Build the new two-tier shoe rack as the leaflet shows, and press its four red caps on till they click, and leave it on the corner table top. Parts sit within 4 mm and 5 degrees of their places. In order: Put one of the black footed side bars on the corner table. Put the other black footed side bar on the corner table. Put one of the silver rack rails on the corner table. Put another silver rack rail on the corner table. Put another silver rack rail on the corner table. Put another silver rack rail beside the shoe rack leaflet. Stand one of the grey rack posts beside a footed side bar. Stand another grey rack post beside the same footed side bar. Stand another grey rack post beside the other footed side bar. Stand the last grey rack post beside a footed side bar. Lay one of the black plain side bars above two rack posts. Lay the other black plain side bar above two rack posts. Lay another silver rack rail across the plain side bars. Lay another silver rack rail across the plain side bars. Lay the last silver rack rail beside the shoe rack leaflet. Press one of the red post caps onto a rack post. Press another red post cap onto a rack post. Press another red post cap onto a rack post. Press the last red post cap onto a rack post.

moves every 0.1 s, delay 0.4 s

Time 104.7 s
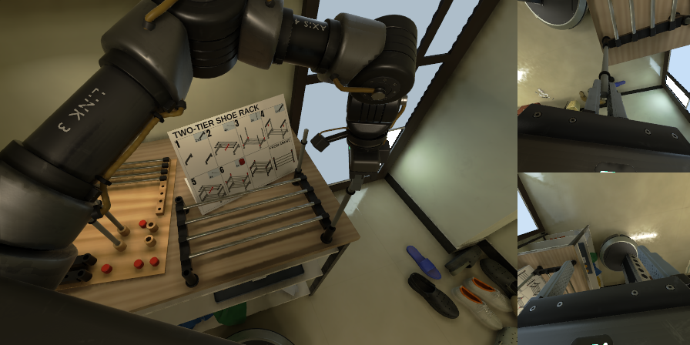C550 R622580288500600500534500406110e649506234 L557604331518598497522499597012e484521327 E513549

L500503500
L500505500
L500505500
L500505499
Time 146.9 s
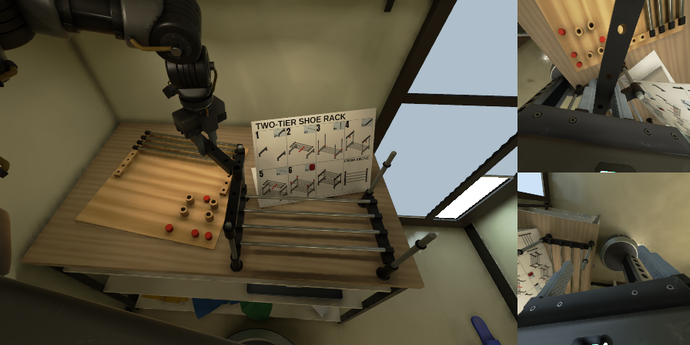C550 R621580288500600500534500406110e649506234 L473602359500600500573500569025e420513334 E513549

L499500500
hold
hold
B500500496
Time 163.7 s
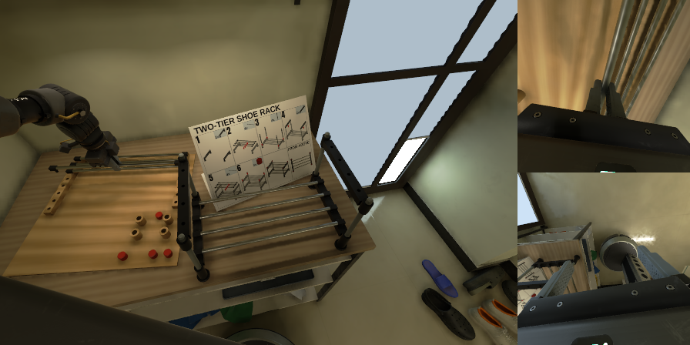C550 R622580288500600500534500406110e649506234 L377648385499599516494484599010e374551319 E513549

L531459479499498500500
L535461481499498500500
L541464485499498500500e507477504
L545468488e515470510
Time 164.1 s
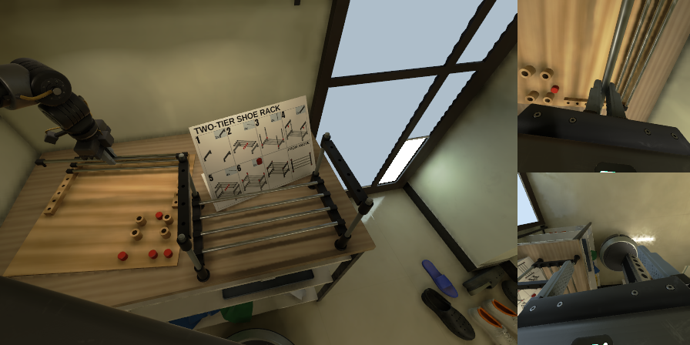C550 R622580288500600500534500406110e649506234 L387629375499599516493484599010e367543310 E513549

L549473491499498500500e522467515
L552478492499498500500e525474518
L554483493499498500500e529478521
L554488493e534475521
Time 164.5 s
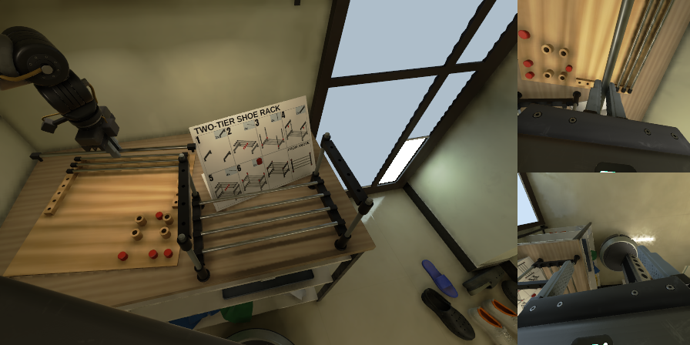C550 R622580288500600500534500406110e649506234 L404614368498599516490484598010e369534311 E513549

L554492492499498499500e536477520
L555494490500498499500e537483520
L555496489500498499500e538488520
L554498487500498500500
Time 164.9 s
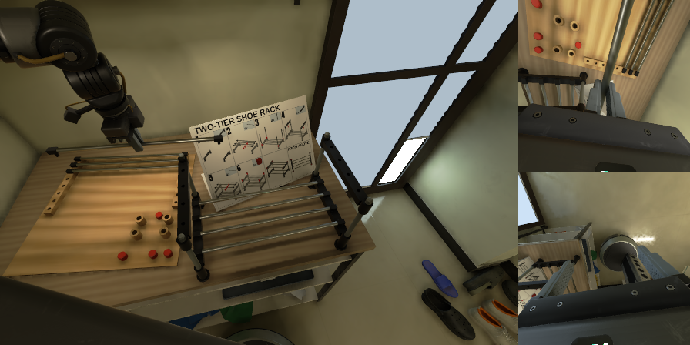C550 R622579288500600500534500406110e649506234 L426606365498599515488485598010e381523319 E513549

L555500485
L554500485500499500500
L553501484499498499500
L553502482e548496513
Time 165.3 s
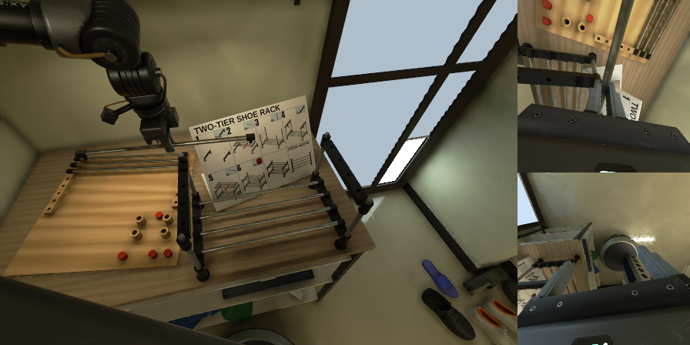C550 R622579288500600500534500406110e649506234 L448604361497599515484485598010e397516328 E513549

L552504481500498500500e550494510
L552504480e553491506
L552505479500499499500e555489501
L551505478500499499500e554493499
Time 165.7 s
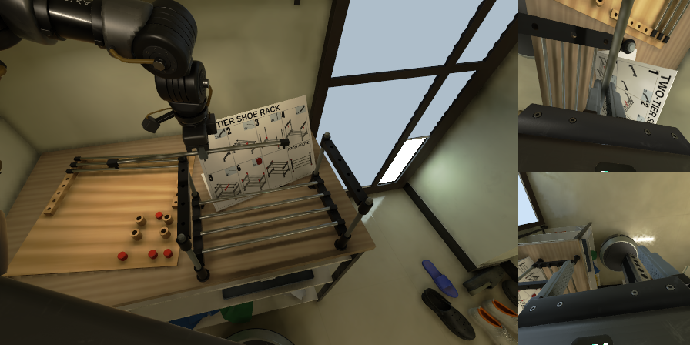C550 R622580288500600500534500406110e649506234 L471605354497599515482485597010e417515334 E513549

L549506477e552501499
L544507478e547506498
L534508483e536506498
L521508488
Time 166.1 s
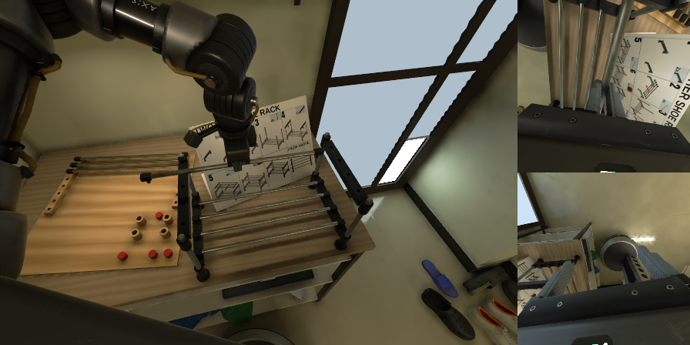C550 R622580288500600500534500406110e649506234 L493608345497599515479485597010e440511336 E513549

L510504494
hold
hold
L499500500
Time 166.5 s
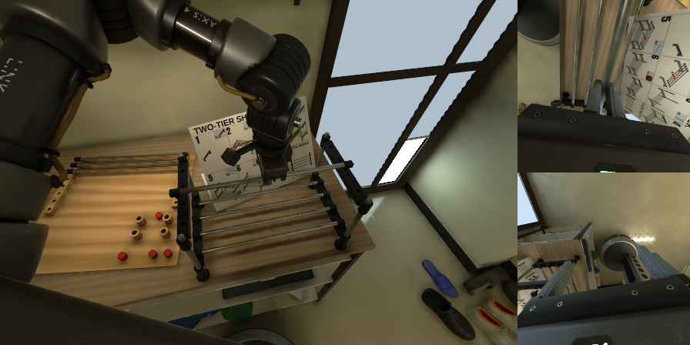C550 R621580288500600500534500406110e648507234 L508611338497599515479485597010e456514335 E513549

hold
L500501500
L500503501
L500504501
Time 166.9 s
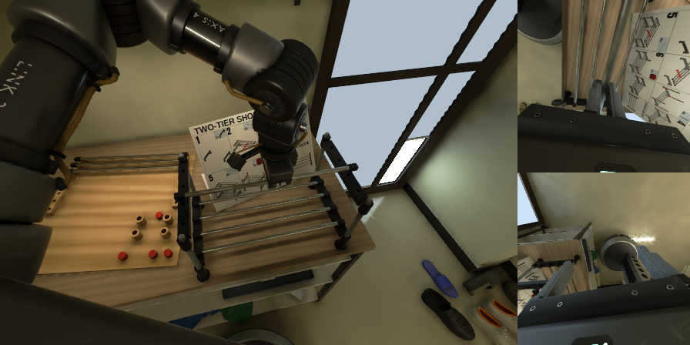C550 R622580288500600500534500406110e649507234 L509611337498599515479485597010e457514335 E513549

L499504501
L499504500
L500505500
L500505500
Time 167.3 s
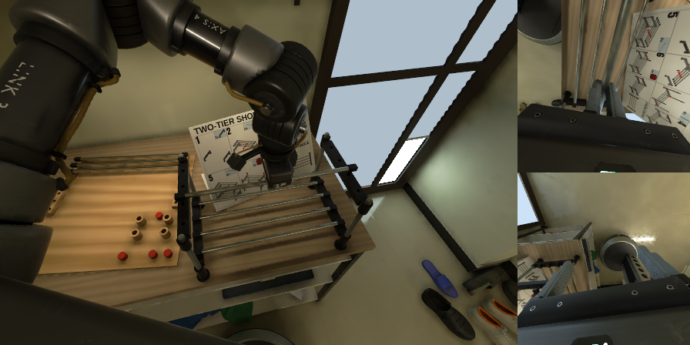C550 R622580288500600500534500406110e649507234 L509612337497599515479485597010e457515335 E513549

L500505500
L500505500
L499505500
L499504500
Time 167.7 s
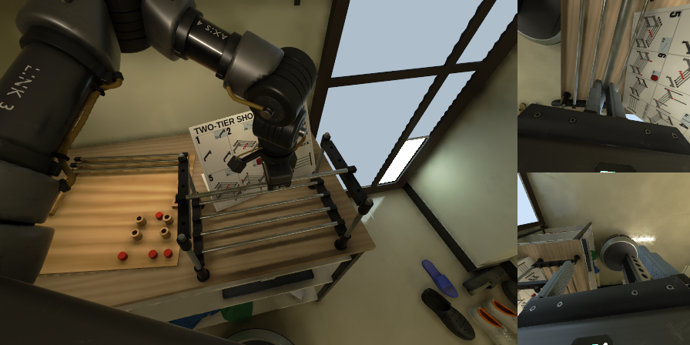C550 R622580288500600500534500406110e649507234 L509614338497599515479485597010e457517336 E513549

L500504500
L500504500
hold
L500500500
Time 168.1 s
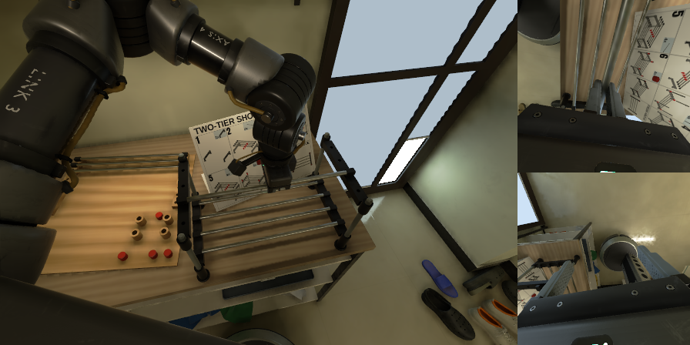C550 R622580288500600500534500406110e649507234 L508616338497599515479485597010e458518336 E513549

hold
hold
hold
hold
hold
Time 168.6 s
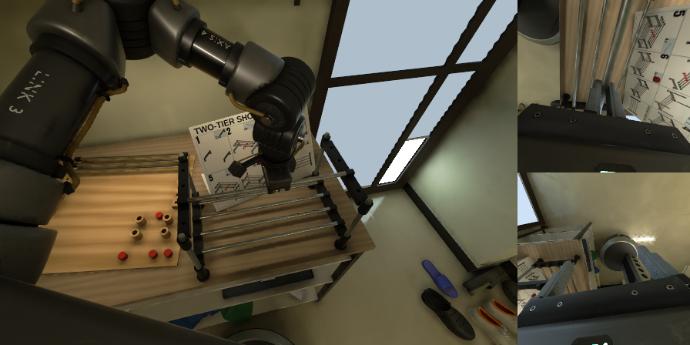C550 R622580288500600500534500406110e649507234 L509617338497599515479485597010e458519337 E513549

L500500500500500500514
hold
hold
hold
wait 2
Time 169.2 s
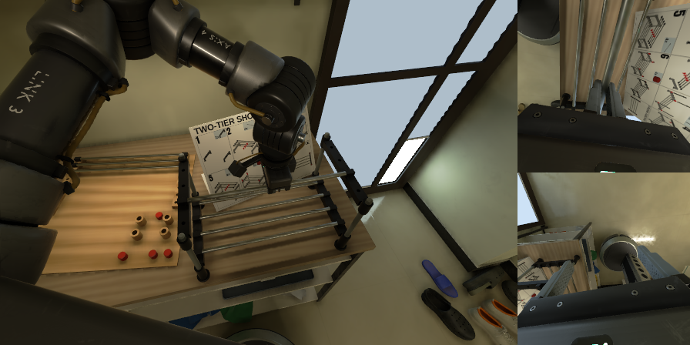C550 R622580288500600500534500406110e649507234 L509617338497599515479485597019e458519337 E513549

hold
L499488498
L497478497
L481475501
L463480505
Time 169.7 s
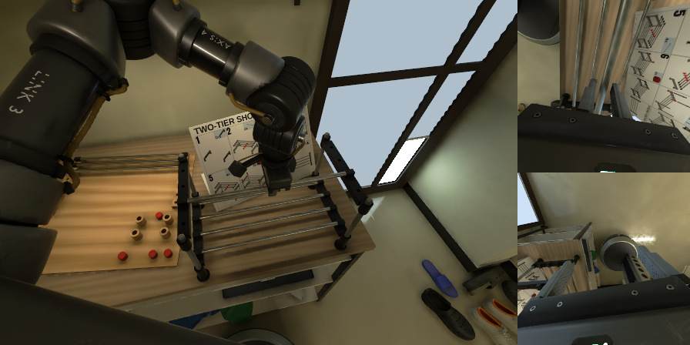C550 R622580288500600500534500406110e649507234 L509617338497599515479485597024e458519337 E513549

L451485509
L446488511e447489497
L444490511e445491494
L444492510e443495492
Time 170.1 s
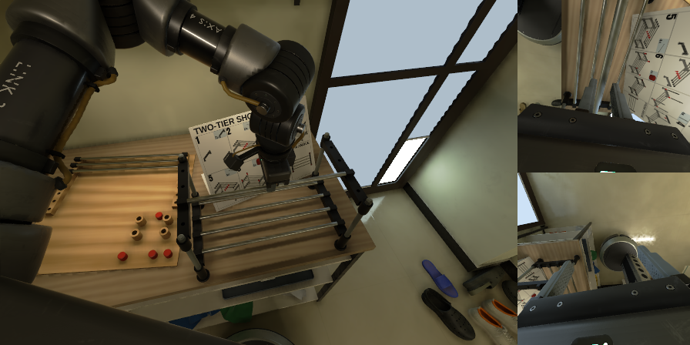C550 R621580288500600500534500406110e648507234 L503609338497599515479485597024e448513336 E513549

L445495509
L445499510
L445504512
L446509513
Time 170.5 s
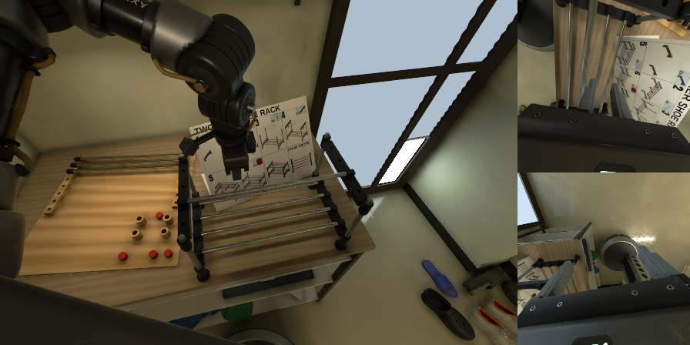C550 R622580288500600500534500406110e649507233 L484605341498599515479485597024e431510334 E513549

L447514515e454516485
L449518516e458517484
L452521518
L454524519501500501500
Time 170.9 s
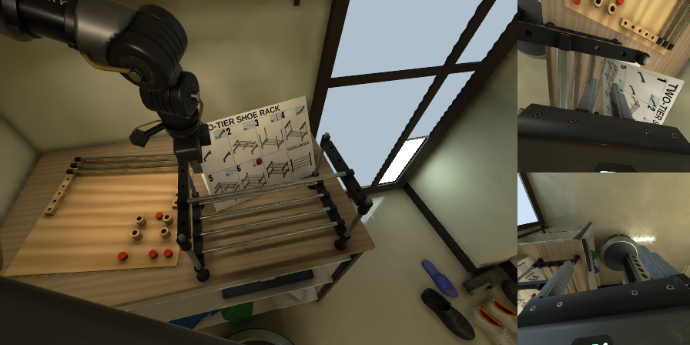C550 R622580288500600500534500406110e649507234 L458605347498599515479485597024e401514329 E513549

L455527522502501501500
L456528524503502501500
L458529525503502501500e476530489
L459529525504503500500
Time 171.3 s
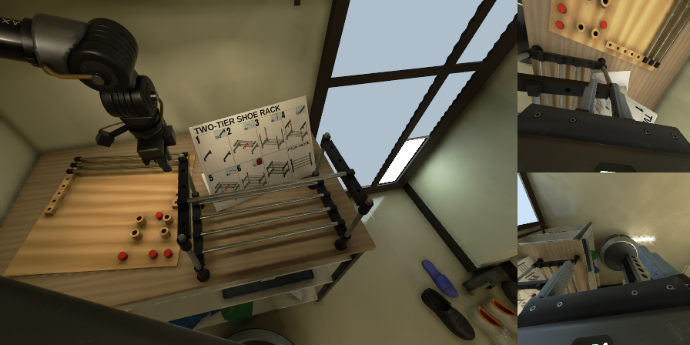C550 R622580288500600500534500406110e649507234 L437612354498599515479485597024e385523322 E513549

L460530526504504500500e480530488
L461530527504504501500e487526492
L461531528504503501500
L463530529505503501500
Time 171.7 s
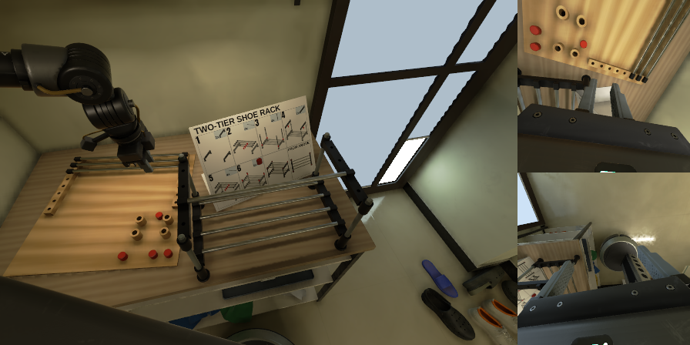C550 R622580288500600500534500406110e649507234 L419625364497598518482482597024e375535317 E513549

L463530529505504501500e496523498
L463530529505504501500
L463530530504503500500
L464530531504503500500
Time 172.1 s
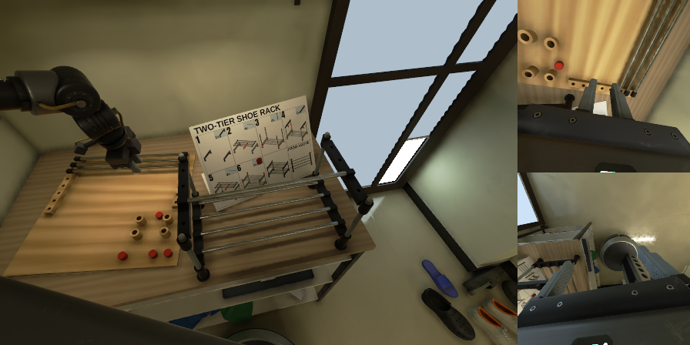C550 R622579288500600500534500406110e649506234 L404636373498598522487478597024e371542315 E513549

L465530530
L469528528502501500500
L478522522
L487516515
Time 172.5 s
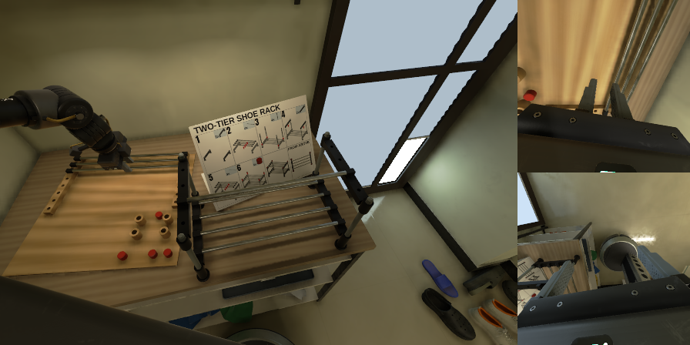C550 R622579288500600500534500406110e649506234 L387648385498596527492473596024e371551316 E513549

L495508508
hold
hold
hold
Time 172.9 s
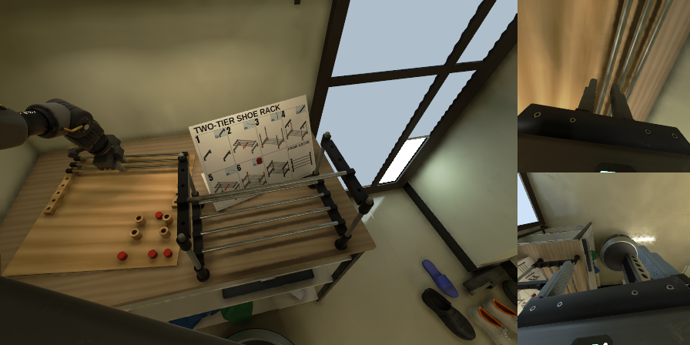C550 R622579288500600500534500406110e649506233 L373661396498596529494471596024e380562323 E513549

hold
hold
L500508503
L500516504
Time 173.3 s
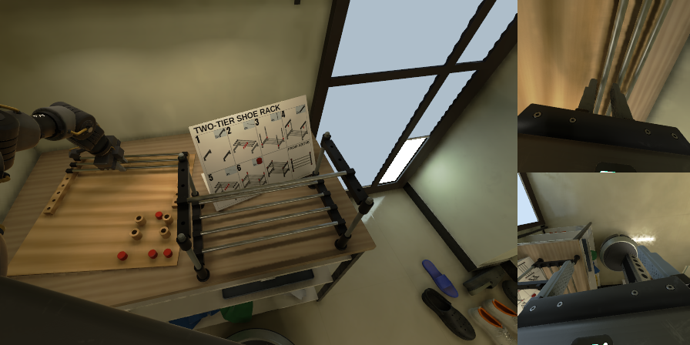C550 R622579288500600500534500406110e649506234 L372662398498596530494470595024e381563324 E513549

L500518505
L500515505
L500509503
hold
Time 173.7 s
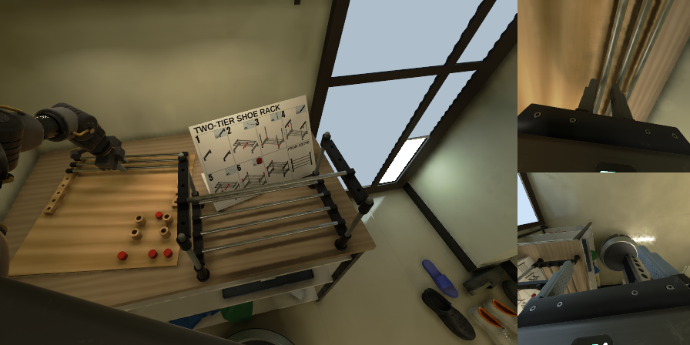C550 R622579288500600500534500406110e649506234 L372664399498596530494470595024e382564324 E513549

hold
L500499499500500500476
hold
hold
